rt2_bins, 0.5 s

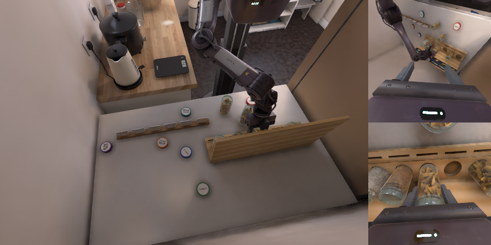R 654 -96 120, 34 3 -94, -10 99 -1, 58. L 333 68 543, 47 -45 -76, -9 83 -54, 80. Base. Camera 971 -427 862, -50 1 -87, 10 99 -4

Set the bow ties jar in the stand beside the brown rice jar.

0 128 127 127 128 128 128 142 128 128 128 128 128 128 70 128 128 128
